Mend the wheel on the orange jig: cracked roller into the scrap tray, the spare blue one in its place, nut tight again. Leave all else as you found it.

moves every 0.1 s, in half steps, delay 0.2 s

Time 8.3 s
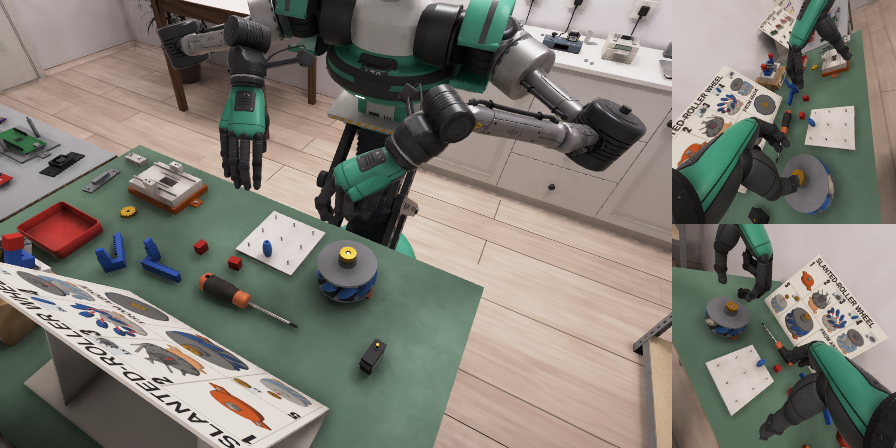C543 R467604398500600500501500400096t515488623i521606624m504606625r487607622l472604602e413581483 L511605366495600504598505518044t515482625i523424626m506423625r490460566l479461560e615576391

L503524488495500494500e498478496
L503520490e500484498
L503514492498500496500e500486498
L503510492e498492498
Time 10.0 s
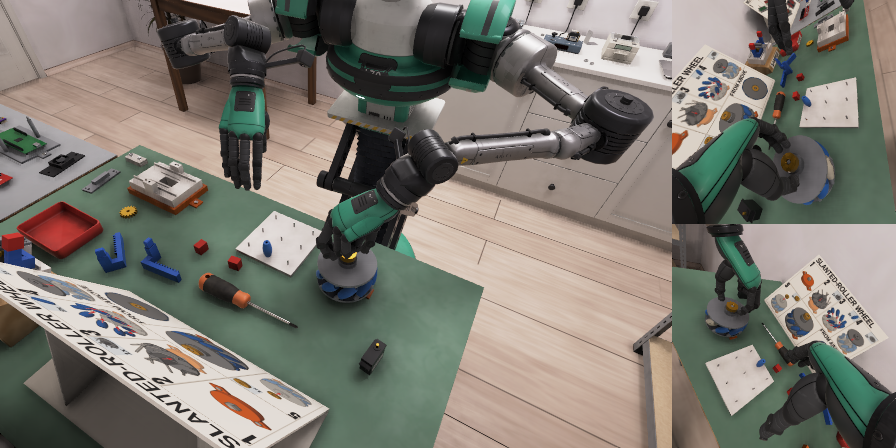C543 R467604398500600500501500400096t515488623i521606624m504606625r487607622l472604602e413581484 L512622361501600500598499518041t515482625i523425626m506425625r490460566l479461560e615573391

hold
Lt500497500i500505500m500503500
Lt500495500i500507500m500505500
Lt500495500i500507500m500505500
Lt500495500i500507499m500505500
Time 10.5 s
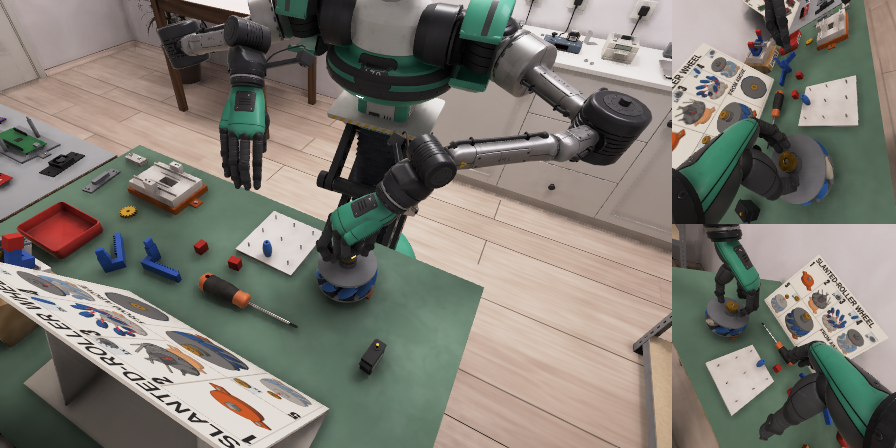C543 R467604398500600500501500400096t515488623i521606624m504606625r487607622l472604602e413581484 L512622361501600500598499518037t515480625i523428626m506427625r490460566l479461560e615573391

Lt500495500i500507500m500505500
Lt500495500i500502500m500505500
Lt500499500m500505500
Lt500495498i500505498m500502499
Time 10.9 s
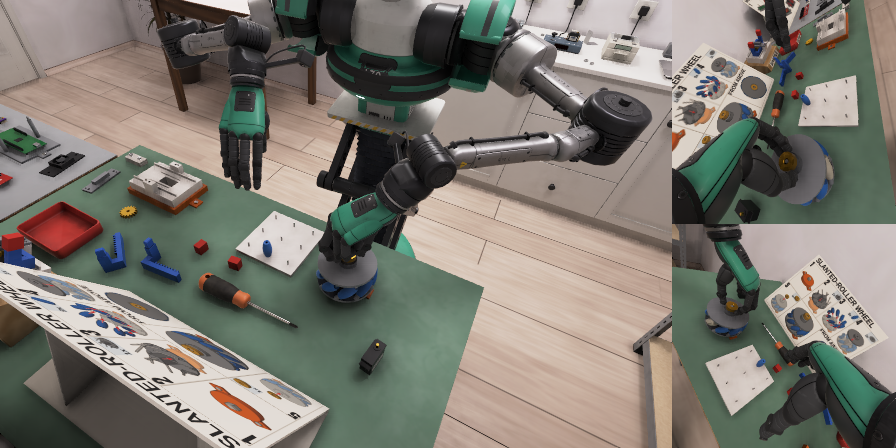C543 R467604398500600500501500400096t515488623i521606624m504606625r487607622l472604602e413581484 L512622361501600500598499518025t515475625i524435626m506433625r490460566l479461560e615573391

Lt501487497i499510498m500505498r500500498l500500498
Lt501484496i499510497m500506497r500500497
Ll500500497
Li498510497m500506497r500500497
Lt502485496r500500497l501500498
Ll501499498
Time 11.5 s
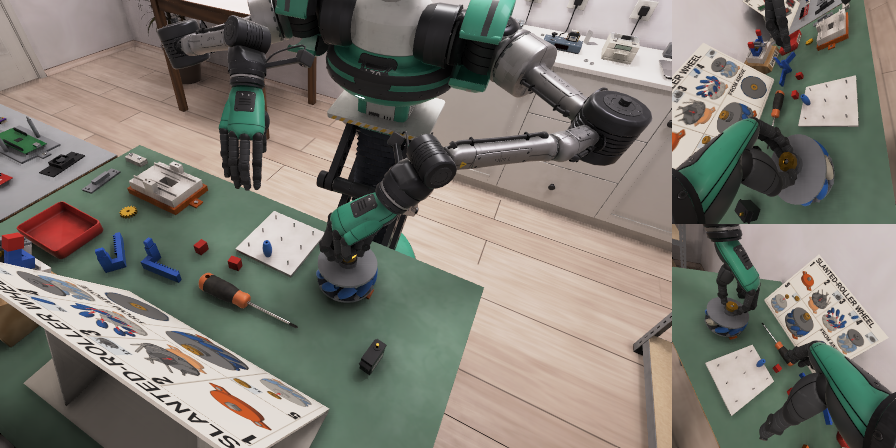C543 R467604398500600500501500400096t515488623i521606624m504606625r487607622l472604602e413581484 L512622361501600500598499518023t515473624i524436626m506435625r490460563l479460557e615573391

Lr500500497l500499498
hold
Lt502484496m500507498r499500497l500500498
Ll500500498
L502498502r500499498l500499498
hold
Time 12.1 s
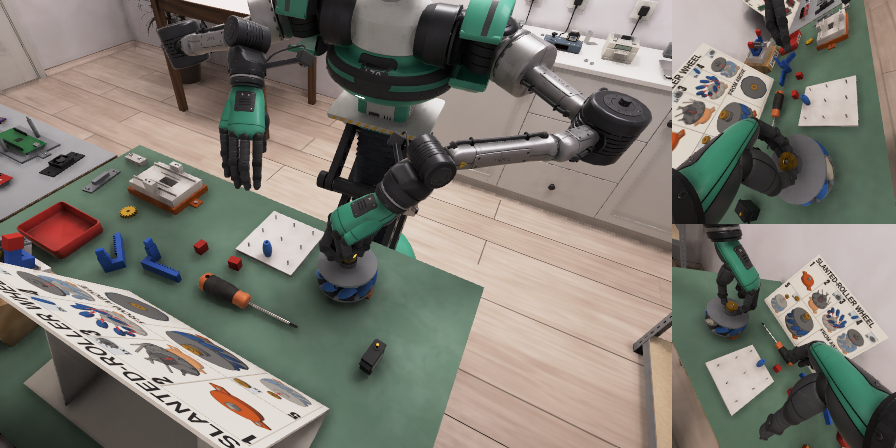C543 R467604398500600500501500400096t515488623i521606624m504606625r487607622l472604602e413581484 L512622361501600500598499518023t515473624i524436626m506435625r490460558l479460553e615573391

Li498511497l500499499
Lt502483495m499508497r499499499
hold
L502498500500494500500
L502498500500482500500r500498499
L500498500500468500500
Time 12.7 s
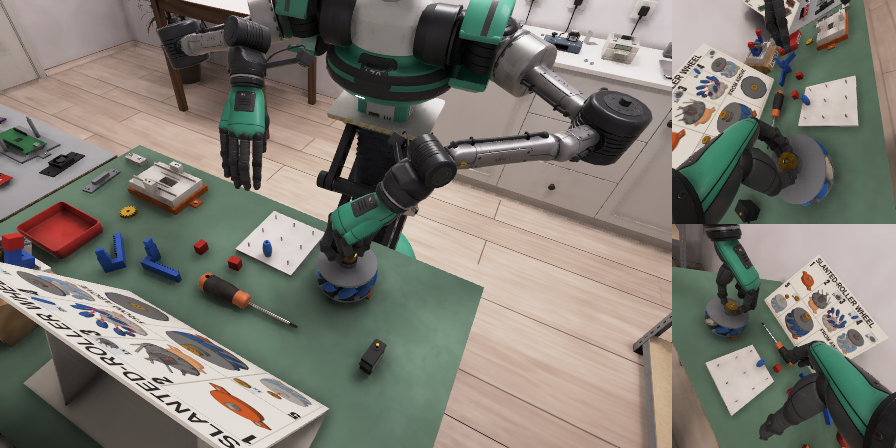C543 R467604398500600500501500400096t515488623i521606624m504606625r487607622l472604602e413581484 L512622361500600500598500519022t515473624i524436626m506434625r490458556l478458551e615573391

L500498502500454500500
L502498502500446500500
L502498502500446500500t503482495i498512496
L502500502500440500500t503480494i498513496m500510496e487498493
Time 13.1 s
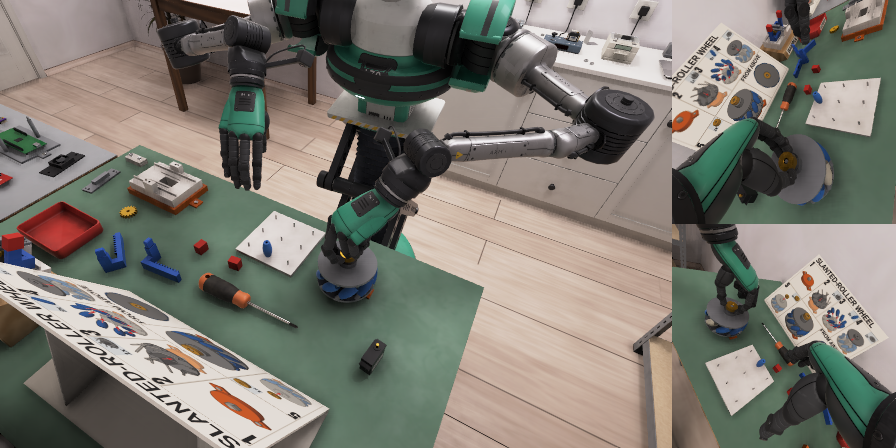C543 R467604398500600500501500400096t515488623i521606624m504606625r487607622l472604602e413581484 L512622361500600500588500547022t514472624i524436626m506434625r490457556l478458551e616573391

L500500502500428498500
L500500502500416498500
L500500502500410498500
L500500502500416498500t502490497i499507498m500505498e437506479
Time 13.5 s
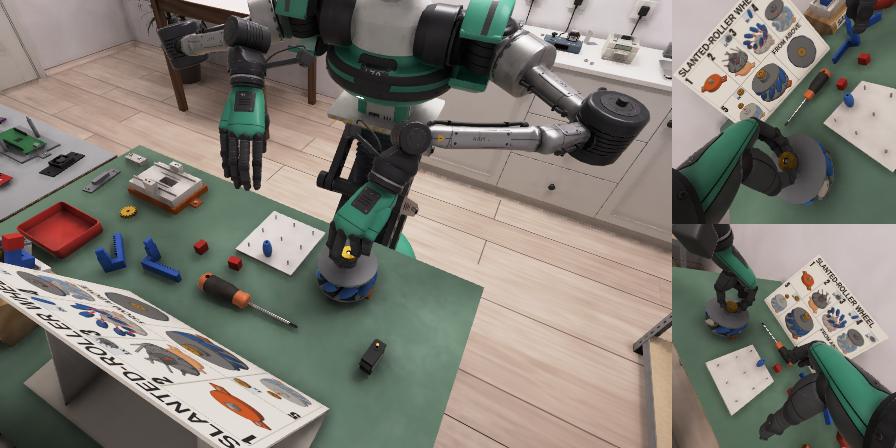C543 R467604398500600500501500400096t515488623i521606624m504606625r487607622l472604602e413581483 L512622361500600500555500583022t515472624i524436626m506435625r490457556l478458551e611574389

L500500502500432498500t499500500i499500500m500501500
L502500502500468498500t500501500i500499500m500499500
L502500502500516498500t500501500i500498500m500498500
L502500502500560498500t500502500i500498500m500498500
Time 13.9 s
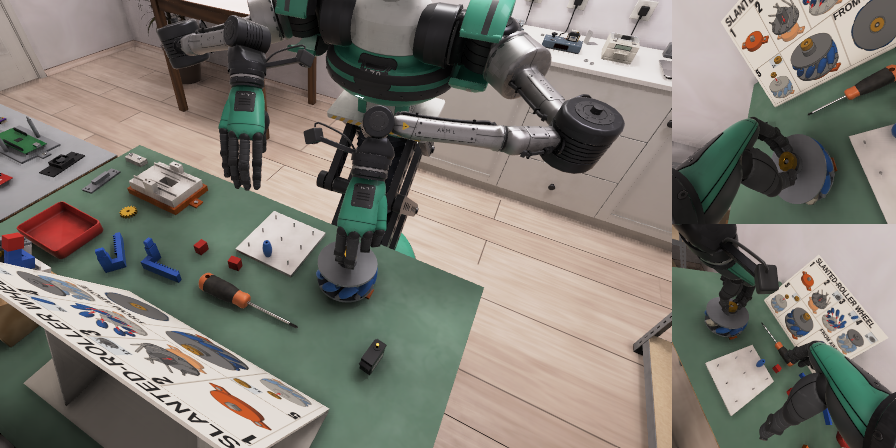C543 R467604398500600500501500400096t515488623i521606624m504606625r487607622l472604602e413581484 L512622361500600500513500599025t514474624i524434626m506433626r490457556l478458551e601575386

L502500502502592500500t500503500i500498500m500498500
L502500502502606500500t500505500i499493499m500495500r500502504l501502502e569486524
L502498500500606502500t501503500l500501502
L500498500500602502500i500496499m500498500r500502507l500502505e534480512
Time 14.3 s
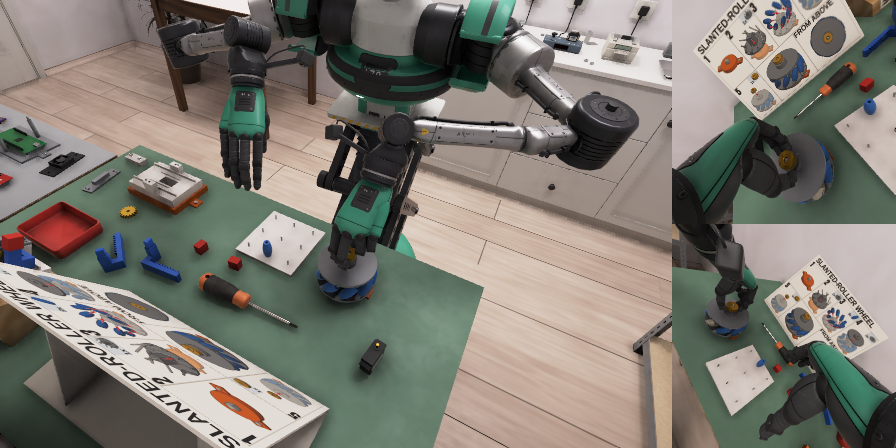C543 R467604398500600500501500400096t515488623i521606624m504606625r487607622l472604602e413581484 L512622361502600500570498571034t514478624i524428626m506429626r490458558l478459552e612574390

L500496498500598502500i501500500r500500504
L500496496500596504500i500501500r500500504
L498498496500598504500l501500502
L498500498500602502500i500501500r500500502
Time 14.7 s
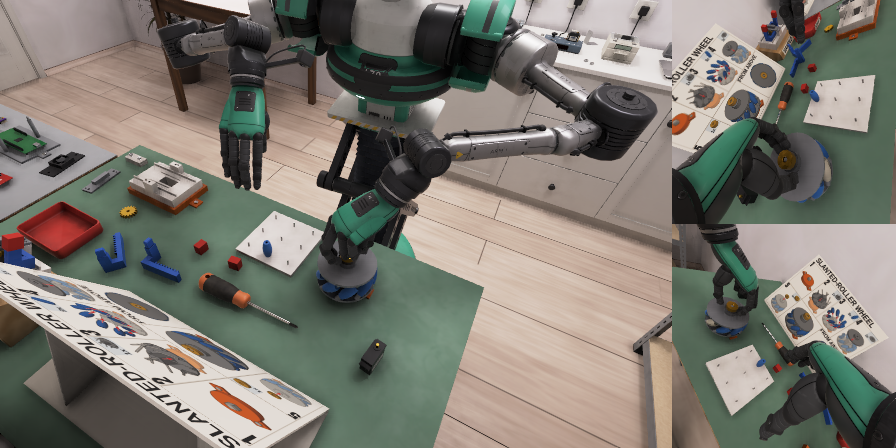C543 R467604398500600500501500400096t515488623i521606624m504606625r487607622l472604602e413581484 L512622361502600500598498519036t515479624i524427625m506428626r490459563l478461557e615572391

L498500500500606500500r500500502l501500502
L498498500502610500500m500501500r500501502l500500502e414510473
L498498500502614500500t500495500i500505500m500505500
L498498500502614500500m500505500
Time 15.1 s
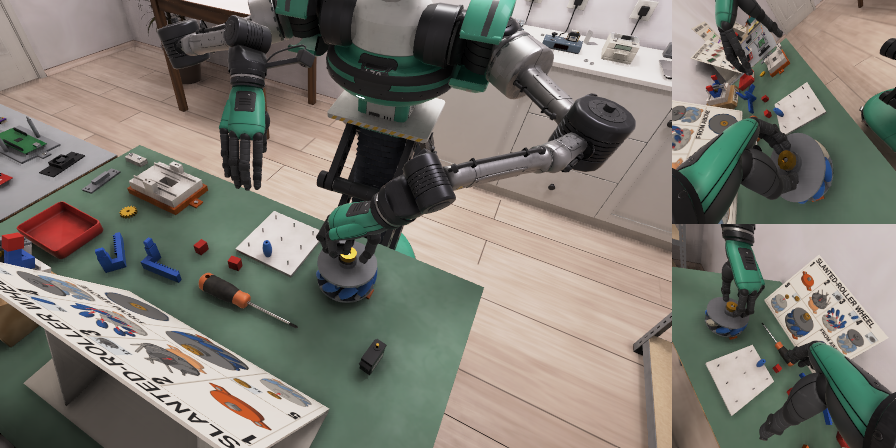C543 R467604398500600500501500400096t515488623i521606624m504606625r487607622l472604602e413581483 L512622361501600499585499447036t515479624i524428625m506428625r490459566l479461559e602575386

L498498500500602500500t500495500i500505500m500505500
L500498500500582498500t500496500i500505500m500506500e415486495
L500498502500552498500t500501500i500505500m500506500
L500498502500524498500i500503500m500500499
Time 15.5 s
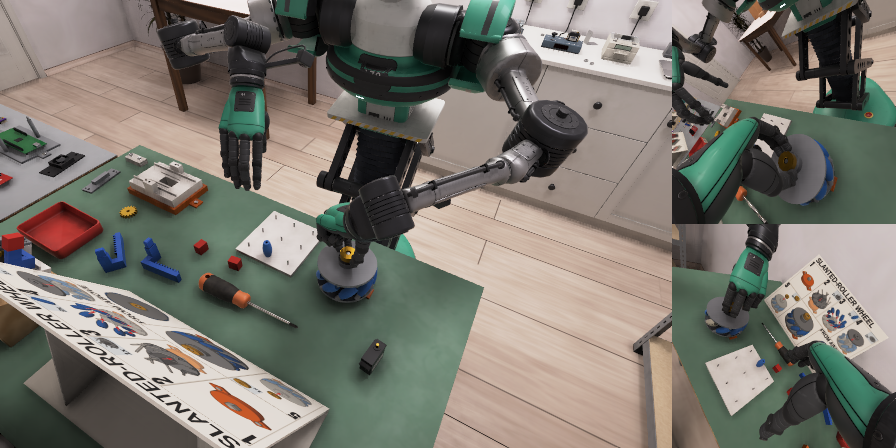C543 R467604398500600500501500400096t515488623i521606624m504606625r487607622l472604602e413581483 L512622361499600500530500405025t515474625i524434626m506434626r490460566l478461560e583575383

Lt500490498i499503499m500504498r500500499l500500499
Lt501481495i499505498m500506497r500500497l501500497
Lt501481495i499506498m500508497
L500498500500484498500t500485496i499505498m500507497r500500497l501499497
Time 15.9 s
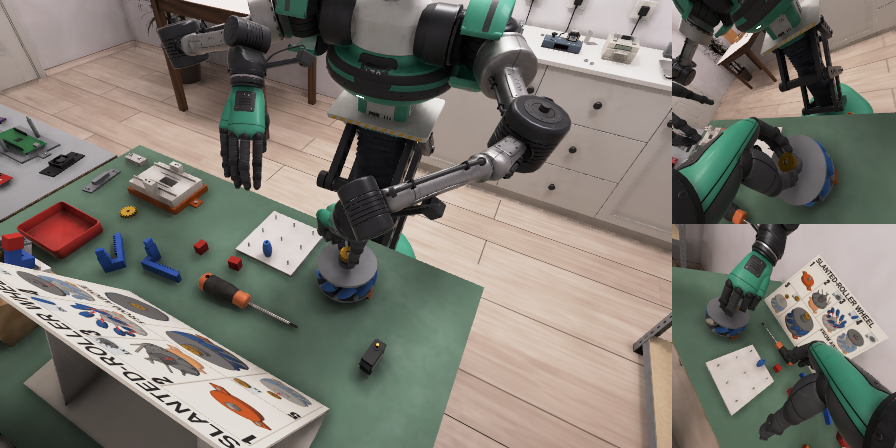C543 R467604398500600500501500400096t515488623i521606624m504606625r487607622l472604602e413581484 L512622361500600500520500402023t516473624i524436625m506435625r490460565l479461558e579574383

L500498500500460500500r500500497
L502498500500430500500r500500497l500500498
L502498500498406502500r500500497l500500498e597504507
L502498500498392502500t502485496i499506499m500508497r500500497l500500498
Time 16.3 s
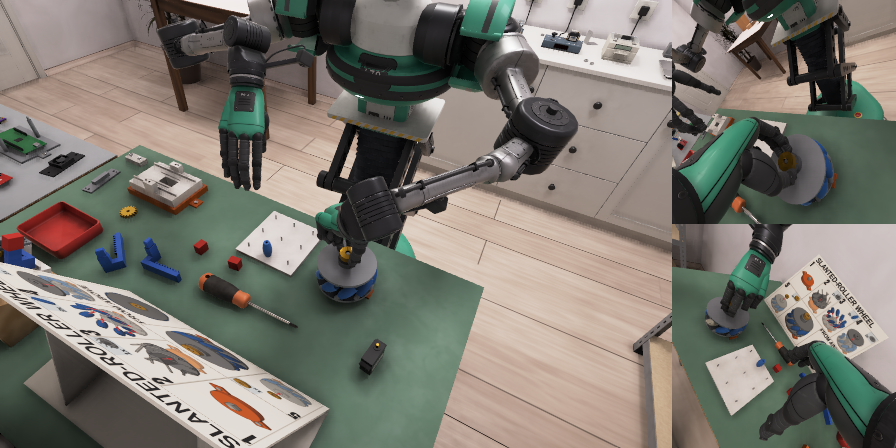C543 R467604398500600500501500400096t515488623i521606624m504606625r487607622l472604602e413581484 L512622361501600500544500410023t515473624i524436625m506434625r490460561l479460555e586575384

L500498500500386502500t502483495i499507498m500510497l500499498
L500498500500388502500t503482495i499508498r500499498l500499498e593486526
L502498500500392502500t503481494i498509497m500512496r500499498l500499498
L502498500498396502500
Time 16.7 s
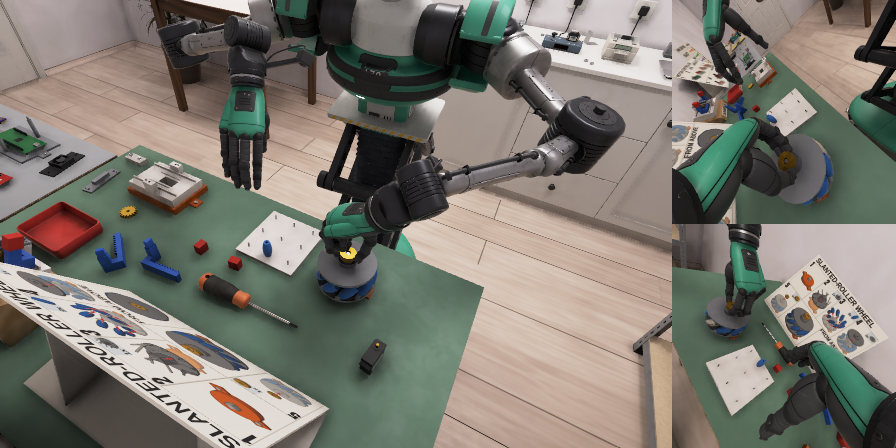C543 R467604398500600500501500400096t515488623i521606624m504606625r487607622l472604602e413581484 L512622361501600500597499476022t515472624i524435625m506434626r490459558l478459552e607574388

L502498502498402502500t502481494r500499499l500499499
L500498502500404500500
L500498502500400500500e498522502
L500498502498394500500r499499499
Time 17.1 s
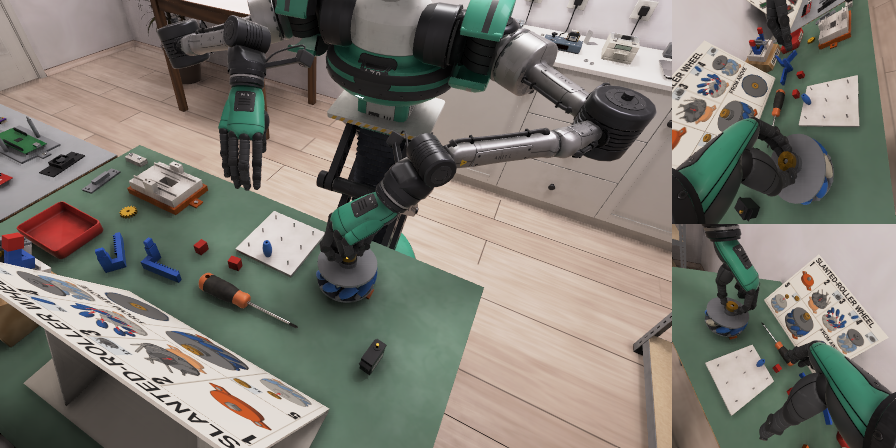C543 R467604398500600500501500400096t515488623i521606624m504606625r487607622l472604602e413581484 L512622361501600501593499536022t515472624i524435625m507434626r490459557l478458551e615571391

L500498502498390500500
L500498500498388498500t502485496i499507498m499510496
L500498500498402498500t501494499i500503500m500504499
L502498502498426498500t500501500i500499500m500499500r501501501
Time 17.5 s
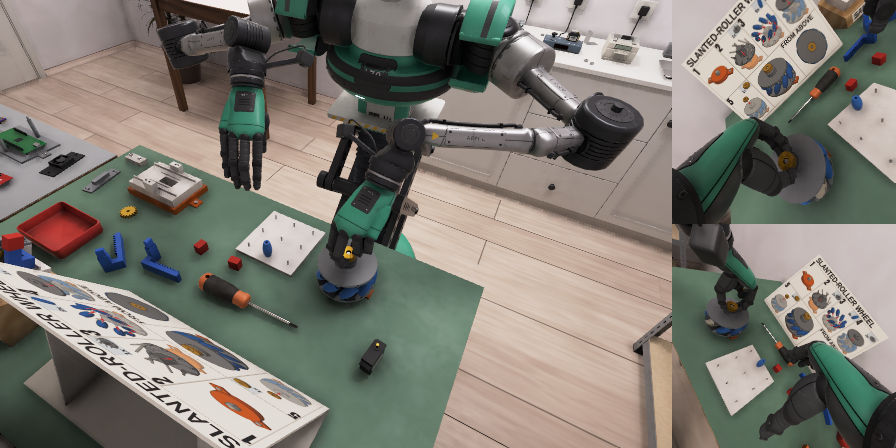C543 R467604398500600500501500400096t515488623i521606624m504606625r487607622l472604602e413581483 L512622361500600501543500590022t515472624i524435625m506434626r490458556l478458551e608576388

L502498502500478498500t500501500
L502500500500530498500t500502500i499498500m500499500
L504500500500574498500t500502500i499498500m500498500
L502498502500600500500t500505500i500496500m500495500r500500501l500501501e569482522
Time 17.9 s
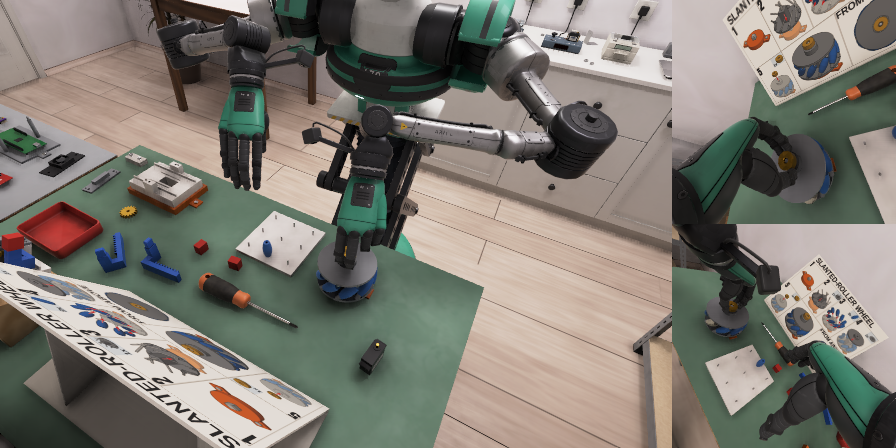C543 R467605398500600500501500400096t515488623i521606624m504606625r487607622l472604602e413581483 L512622361500600500523500597027t516474624i524433625m506432626r491459557l478458551e603578387

L502498502500608500500i500495500r499500503l501502503
L502498498500606502500m500498499r499501503l501503504
L500498498500604502500i500499500r500501506l500501505
L500498496500600502500l500501503
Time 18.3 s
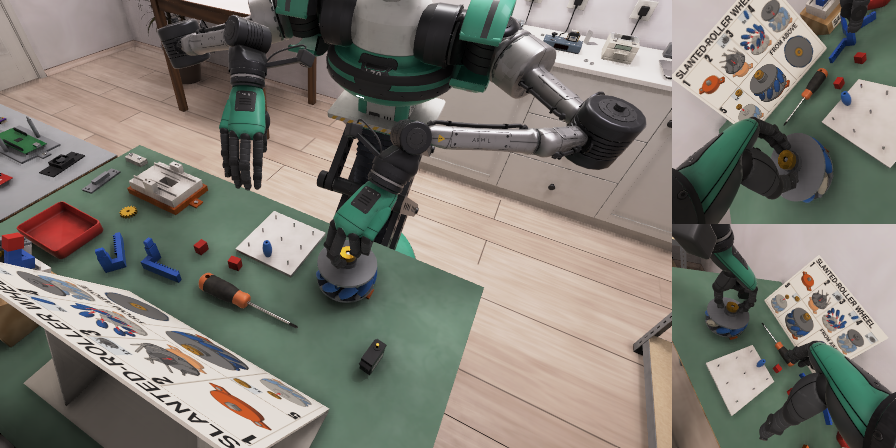C543 R467604398500600500501500400096t515488623i521606624m504606625r487607622l472604602e413581484 L512622361501600500581499558036t515478624i523427626m507427626r490459559l479460554e615575391

L500500496500602502500r500500504
L500500498500604502500l500500502
L500500500500608500500r500500502
L498500500502612500500l501500502e416508473
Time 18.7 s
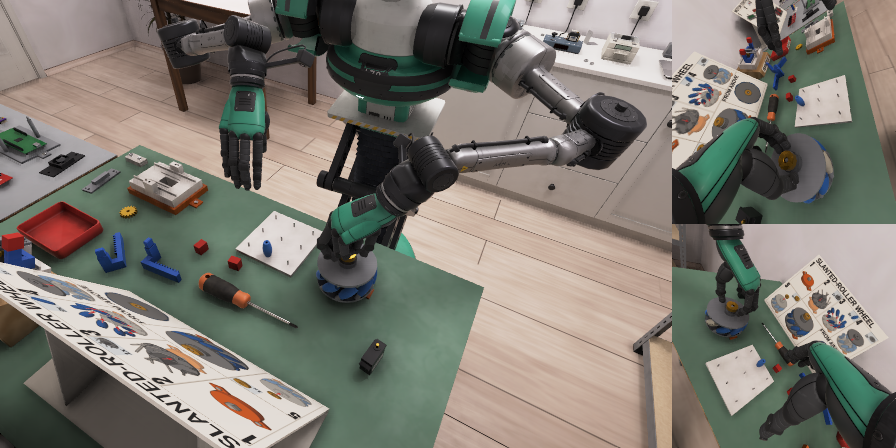C543 R467604398500600500501500400096t515488623i521606624m504606625r487607622l472604602e413581484 L512622361501600500599499490036t515479624i524427625m507427625r490460565l478461557e611576390

L498500500502614500500t500496500i500505500m500504500
L498498500502614500500t500495500m500505500
L498498500500608498500i500505500m500505500
L500498500500588498500t499496500i500505500m500505500e409484492
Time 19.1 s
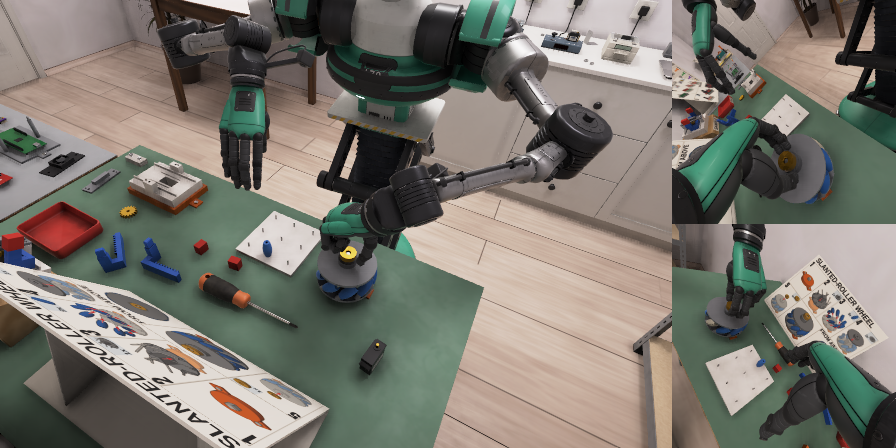C543 R467604398500600500501500400096t515488623i521606624m504606625r487607622l472604602e413581483 L512622361499600500555500416028t516475624i524432625m507431625r490460566l479461559e593578385

L500500502500562498500t499496500i500505500m500505500
L502498502500532498500t499500500i500501500m499500500
Lt500493498i500503499m500502499r500500499
Lt501485496i499506498m500505498r500500497l500500498
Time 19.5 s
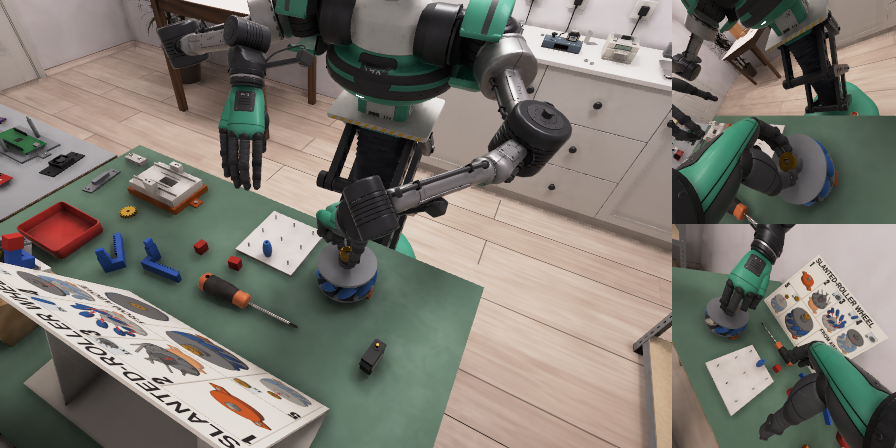C543 R467604398500600500501500400096t515488623i521606624m504606625r487607622l472604602e413580484 L512622361499600500521500402025t515475625i524435626m506434626r490460566l479461559e580576384

L500500500t502479494i499509497m500509497
L500500500500492498500t502481494m500509496r500500497l501500497
L500500502500468500500t502480494i498510497m500510496r500500497
L500500502500440500500r500500497l501499498
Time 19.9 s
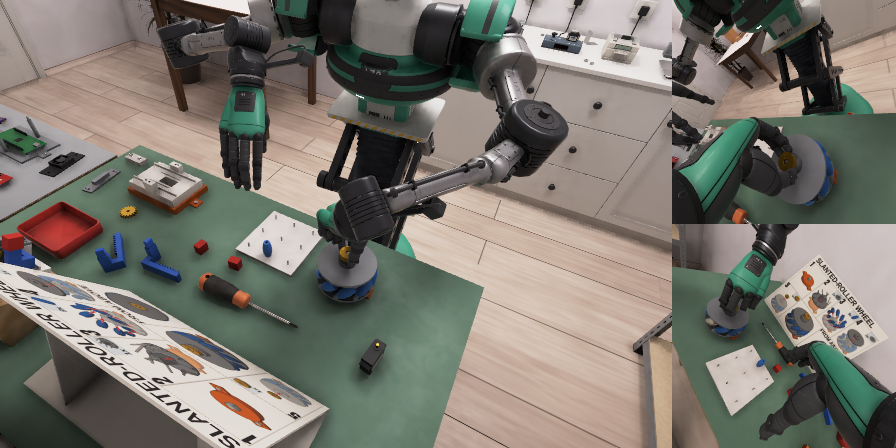C543 R467604398500600500501500400096t515488623i521606624m504606625r487607622l472604602e413580484 L512622361500600500522500402022t515472624i524436625m506434625r490460563l479461557e579576384

L502500500498412500500r500500497l500500498e589508506
L500498500498396500500r500500497l500500498
L502498500500388502500
L502498500500386504500r499499498l500499498e601492525
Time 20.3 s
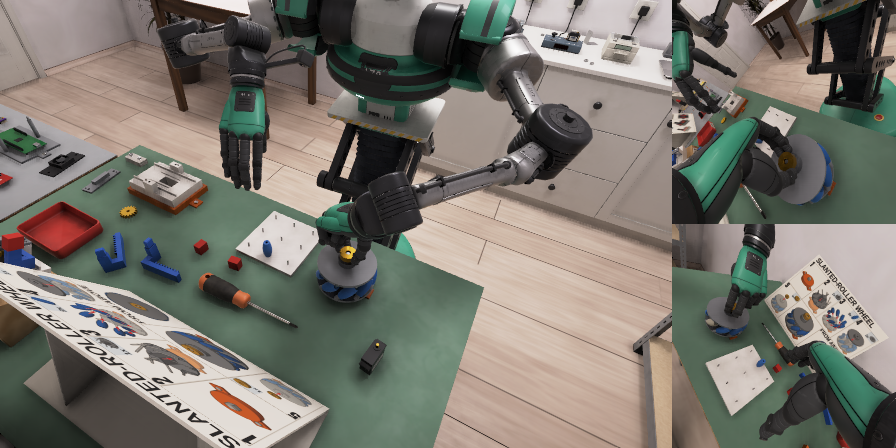C543 R467604398500600500501500400096t515488623i521606624m504606625r487607622l472604602e413581484 L512622361502600499570498429022t515472624i524436625m507435625r491460559l479461554e595577385

L502498500500388502500
L502498500498392502500
L500498500498396502500r500499499l500499499
L500498502498400502500e526502513
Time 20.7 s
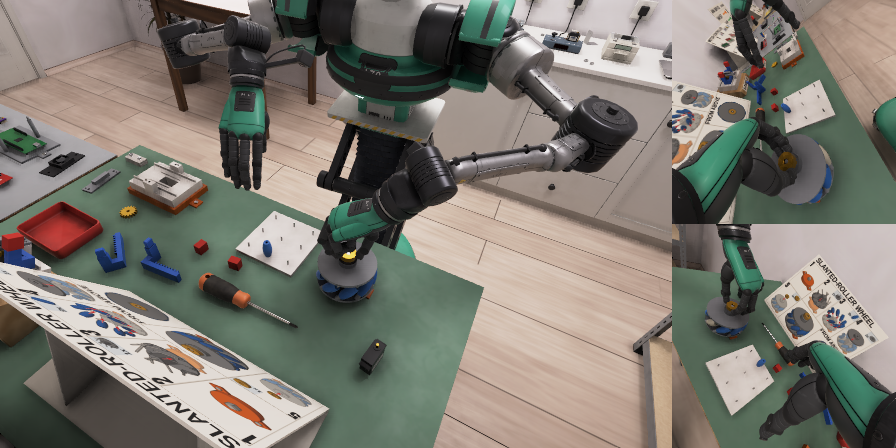C543 R467604398500600500501500400096t515488623i521606624m504606625r487607622l472604602e413581484 L512622361501600500600499499022t515472624i524436625m507434625r490460558l479460552e612575390

L500498502500396500500e503528506
L500498502500390500500r500499499l500499499
L500500500498386500500
L502498500498388498500t503485496i499508498m499509497
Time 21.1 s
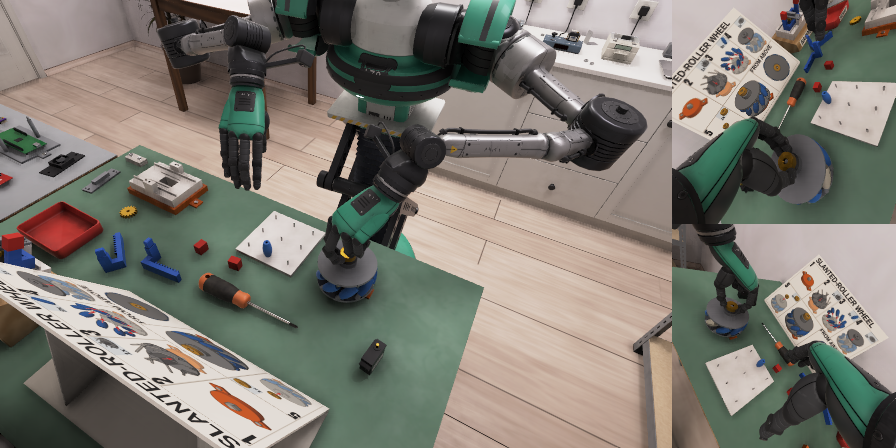C543 R467605398500600500501500400096t515488623i521606624m504606625r487607622l472604602e413581483 L512622361500600501574499567022t515472624i524435625m507434625r490459557l478459551e614578391

L502498500498402498500t501494499i500503499m500503499
L502500500500426498500t499500500i499500500m500499500r500501501l500501501
L502500502500478498500t499501500i499499500
L502500502500530496500t500502500i500498500m500499500e521488504
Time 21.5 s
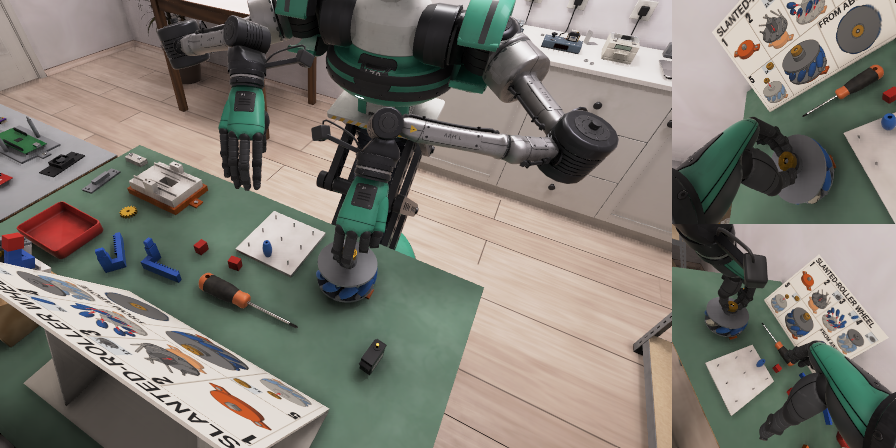C543 R467604398500600500501500400096t515488623i521606624m504606625r487607622l472604602e413581483 L512622361499600500513500599025t514473624i524434626m506432625r490459557l478459551e602582388

L502500502500574498500t500502500i500498500m500498500
L502500502500600500500t500505500i500495500m500495500r500500501
L502500500500610500500r500500504l501501504
L502498498500610500500r500501504l501501503
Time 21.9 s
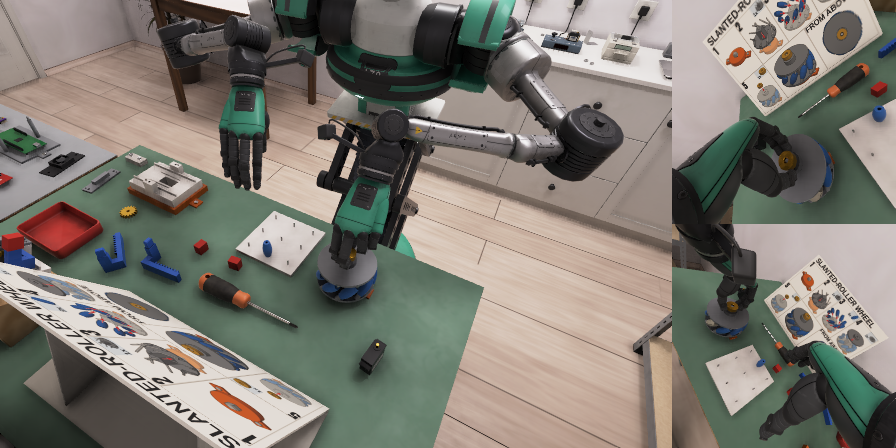C543 R467604398500600500501500400096t515488623i521606624m504606625r487607622l472604602e413581484 L512622361501600501554499584031t514475624i524430626m506429625r490459557l478459552e610580390

L500496498500608502500m500501500r500500506
L500496496500606502500m500501500r500500504l501502503
L502498496500604502500r500499503
L500500498500606502500r500500502
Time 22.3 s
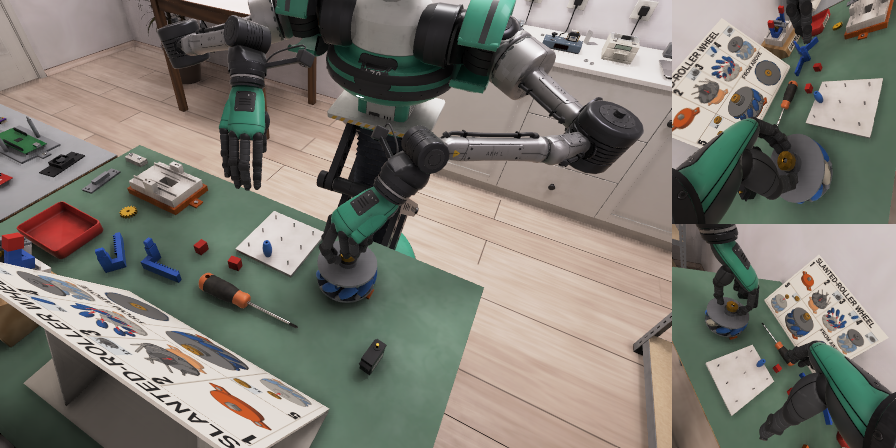C543 R467604398500600500501500400096t515488623i521606624m504606625r487607622l472604602e413581484 L512622361502600500597498523036t514478624i524428626m506428625r490460564l479461556e614579392

L498500498500610502500l500500502e435508477
L498500498500614502500
L498498500502614500500t501495500i500506500m500505500l500499502
L498498500502614498500
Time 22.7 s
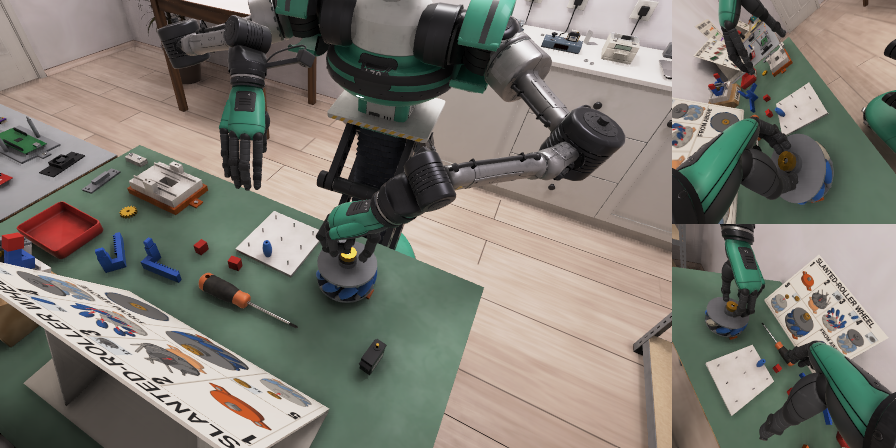C543 R467604398500600500501500400096t515488623i521606624m504606625r487607622l472604602e413581484 L512622361500600499586499449036t514478624i524427626m506428625r490460566l479462559e602580387

L500498500500604498500t500495500i500507500m500505500e396482486
L500498502500586498500t500496500i500507500m500505500
L500498502500556498500t500501500i500507500m500503500
L500500500500526498500t500493498i499504498m500503498l500500499
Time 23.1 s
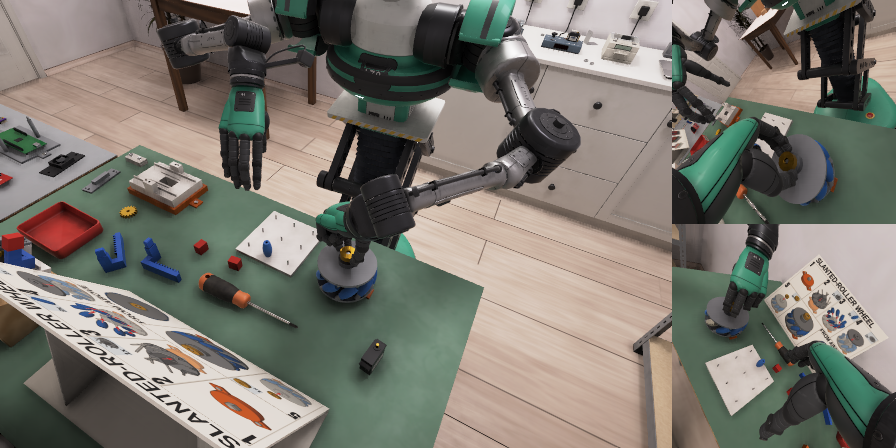C543 R467604398500600500501500400096t515488623i521606624m504606625r487607622l472604602e413580484 L512621361500600500531500405025t515474625i524435626m506433626r490460566l479461560e582578384

L502500500500508498500t501484495i499505497m500505497r500500497l500500497
Lt501478494i498508497m500507497
Li499509497r500500497l501500497
L500498500500486500500i499510497m499508497r500500497l501499497
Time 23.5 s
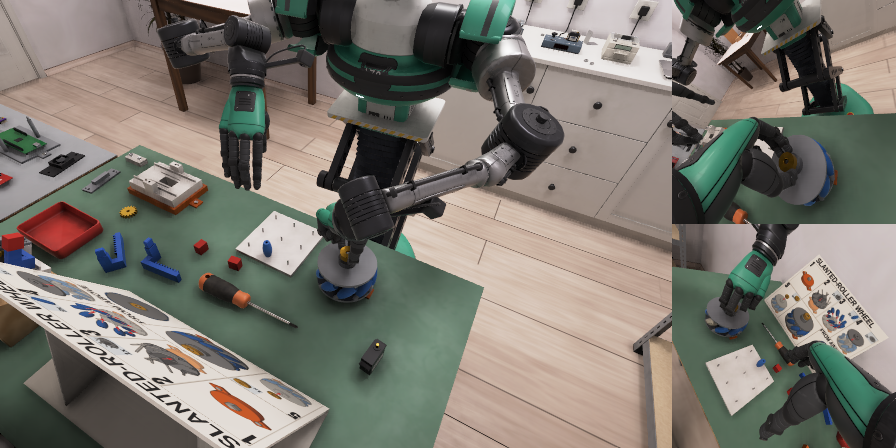C543 R467604398500600500501500400096t515488623i521606624m504606625r487607622l472604602e413581484 L512622361500600500520500402023t516473624i524436625m506435625r491460563l479461557e579578384

L500498502500464500500
L500498502498434500500i498510497r499500497l500500498
L500498500498408500500r499500497l500500498e593510508
L500498500500392502500
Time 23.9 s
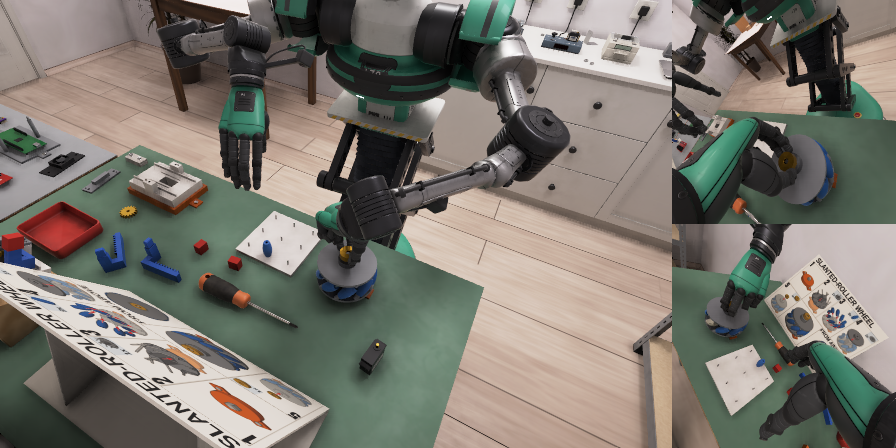C543 R467604398500600500501500400096t515488623i521606624m504606625r487607622l472604602e413580484 L512622361501600500543499410022t515472624i524436625m506435625r490460560l479460554e585579385

L502498500500386502500r500499498l500499498
L502498500500386502500e600494527
L500498500500390502500
L500498500498392502500m500509497r500499499l500499499
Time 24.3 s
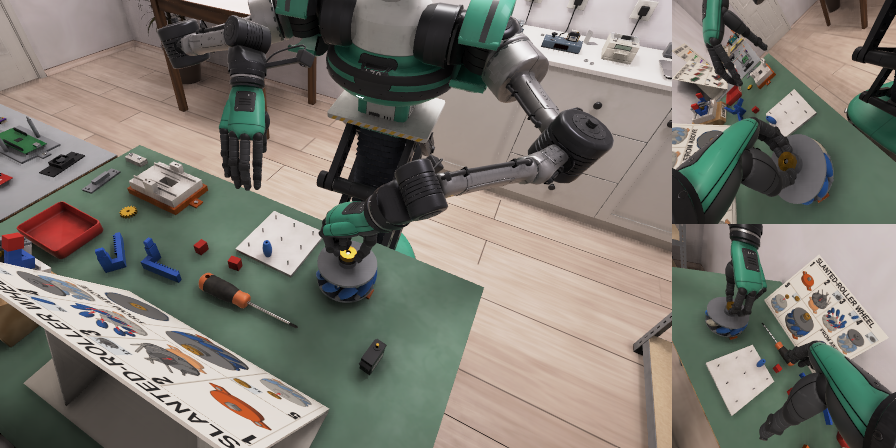C543 R467604398500600500501500400096t515488623i521606624m504606625r487607622l472604602e413581484 L512622361502600500594498466022t515472624i524436625m506434625r490459557l478459552e606580388

L500498502498394502500
L500498502498396502500e522514514
L500498502500392500500r500498499e494534505
L500498500500388500500
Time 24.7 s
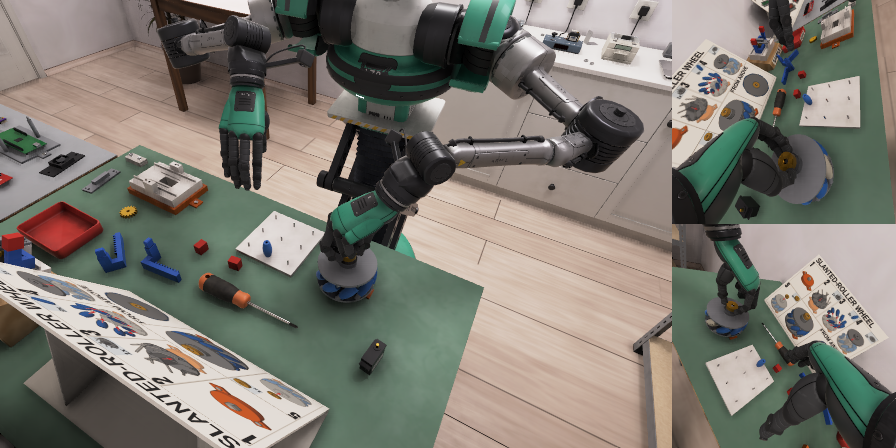C543 R467604398500600500501500400096t515488623i521606624m504606625r487607622l472604602e413581484 L512622361501600500592499539022t514472624i524436625m506434625r490458556l478458551e615579392

L500498500498386498500
L500498500498392498500t502488497i499507498m500507498
L500498500498408498500t500497500i500502500m500502500r500501500
L502498502500440498500t500501500i500499500m500499500
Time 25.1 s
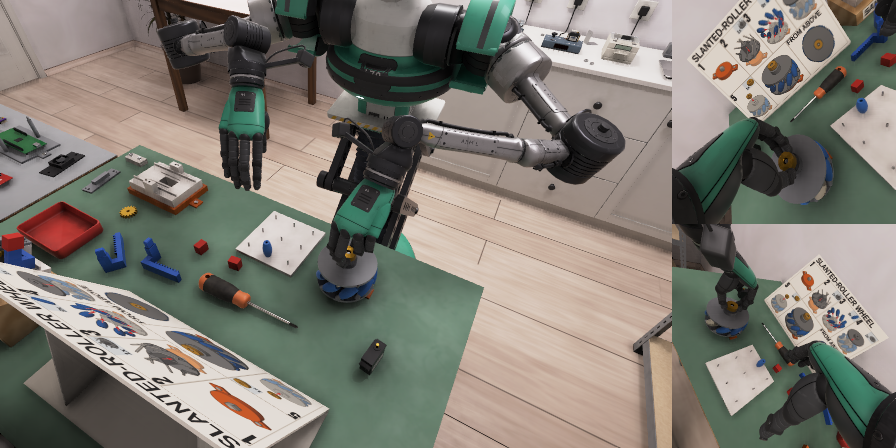C543 R467604398500600500501500400096t515488623i521606624m504606625r487607622l472604602e413581483 L512621361500600500538500592022t514472624i524435625m506434625r490457556l478458551e606585390

L502498502500494498500t500501500i500498500m500498500
L502500502500544498500t500501499m500498499e535486506
L504500500500582498500t500502500i500498500m500498500
L502500502500604498500t500505500i499494500m500496500r500501502l500501501
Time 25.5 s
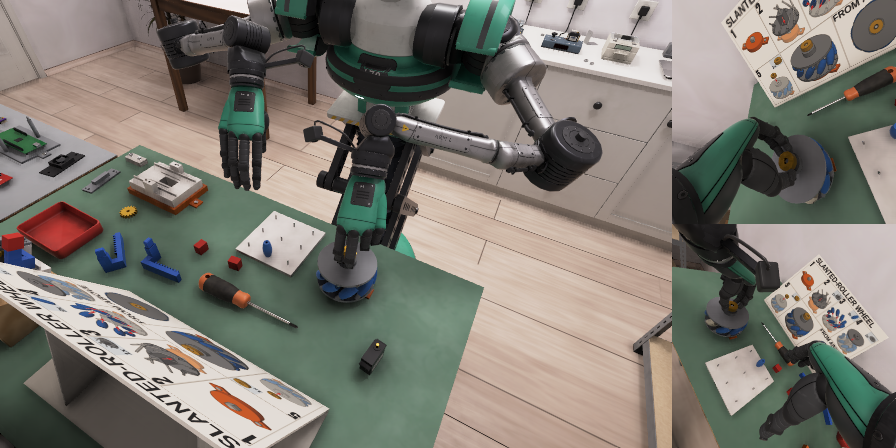C543 R467605398500600500501500400096t515488623i521606624m504606625r487607622l472604602e413581483 L512621361500600500527500596027t514474624i524433626m506431625r490458556l478458551e604586389

L502500500500610500500t501505500i499494499m500496500r500501504l501503503
L502500498500610502500t501503500i499497499m500498499l501502505
L502498496500606502500r500501506l500501503
L500498496500606502500i500501500m500501500l500500502
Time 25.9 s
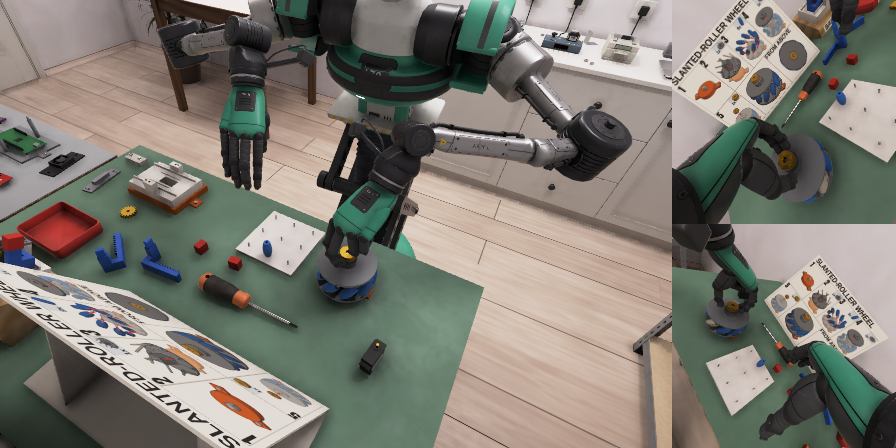C543 R467604398500600500501500400096t515488623i521606624m504606625r487607622l472604602e413581484 L512622362502600500585498553036t514478624i523427625m506427625r490459559l479461554e614582392

L500500498500608502500r500501504l500500502
L498500498500612502500
L498500498500614500500r500500502l500500502
L498498500502614500500t501498500i500501500m501502500l501500503e406496472
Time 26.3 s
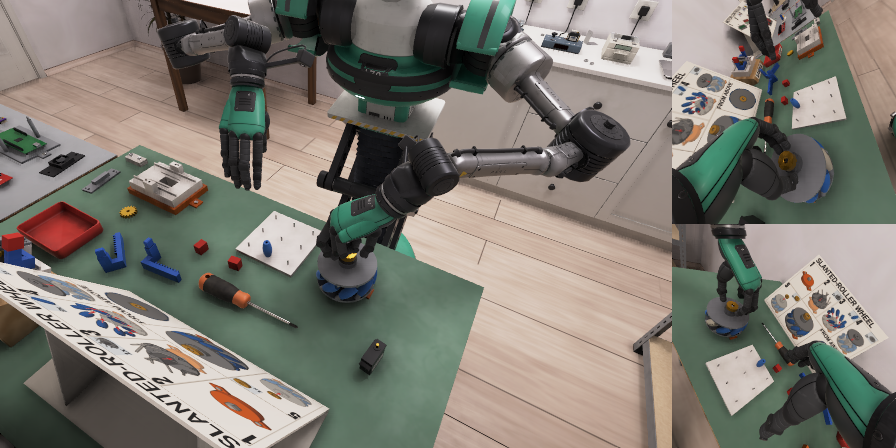C543 R467604398500600500501500400096t515488623i521606624m504606625r487607622l472604602e413581484 L512622361501600499598499479036t514479624i523428625m506428625r491460565l478461557e608583390

L498498500502616500500t501495500i500504500m501505500
L500498500502614500500l500500501
L500500502500598498500t500496500i500504500m500505500
L500500502500574498500t500497500i500504500m500505500
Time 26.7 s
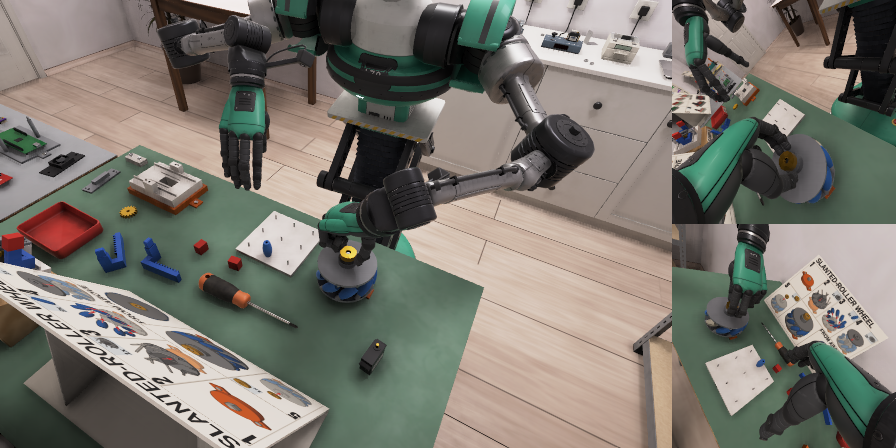C543 R467604398500600500501500400096t515488623i521606624m504606625r487607622l472604602e413581484 L512621361499600500553500415028t515475624i523431625m507432625r491460566l479461560e588582385

L500498502500544498500t500501500m499500500
Li500504500m500499500
L502500500500504498500i500504500
Lt499497500i500499500m500502500
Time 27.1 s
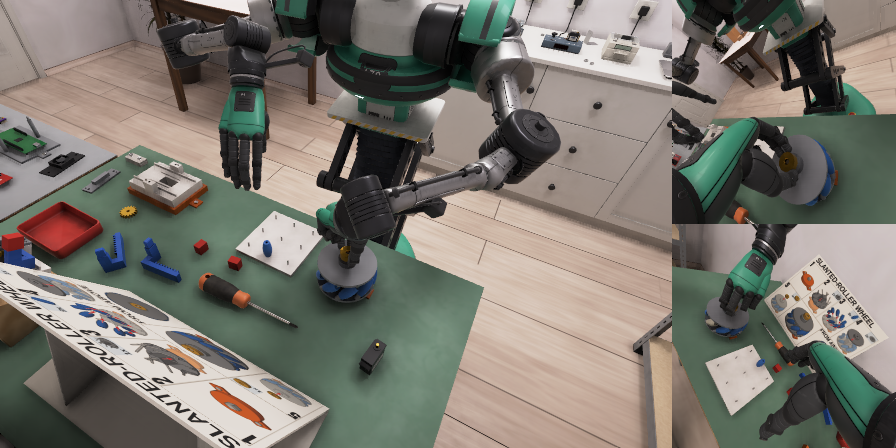C543 R467604398500600500501500400096t515488623i521606624m504606625r487607622l472604602e413581484 L512621361500600500520500402027t516476624i524435625m506433625r491460566l478461559e578580385

L500500500t500491498i499502499m500505498r499500498l501500499
L500500500500496500500t500490498i499503499r500500497l501500497
L500500500500478500500t501489498i499505499m500505498r500500497e522500500
L500498500500452500500t501488497i500506498m499506498r500500497l501500497
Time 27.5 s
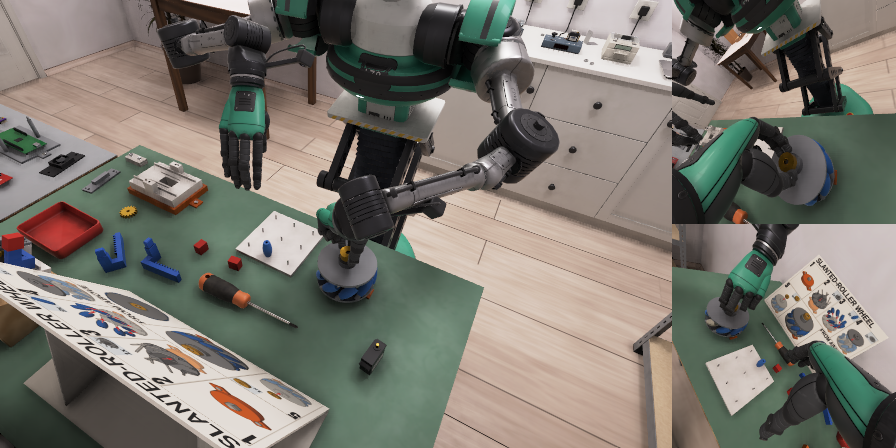C543 R467604398500600500501500400096t515488623i521606624m504606625r487607622l472604602e413581484 L512622361500600500521500402024t515474624i523435625m507434625r490460564l479461558e578580385

L500498500498422500500t501487497m499507498r500500497
L500500500498400500500t501486496i499507498m499508497r500500497l501500498
L500498500500390502500t501485496i499508498r500500497l500500498e609510518
L500498500500386502500t501483495i498509498m500509497l500500498
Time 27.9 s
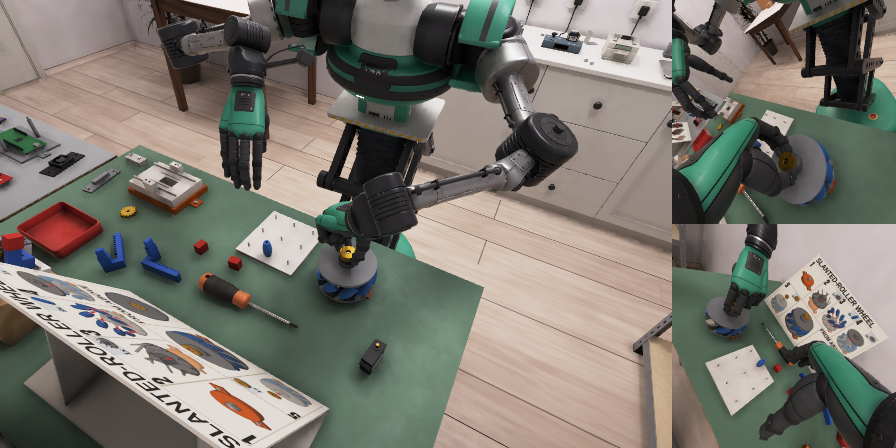C543 R467604398500600500501500400096t515488623i521606624m504606625r487607622l472604602e413581484 L512622361501600499564499423023t515473624i524436625m506434625r490460561l480461555e592583386

L500498500500386502500t502481495m500510497r500499498l500499498
L502498500498386502500i498510497
L502498502498390502500r499499498l500499499
L500498502500394502500r499499499l500499499
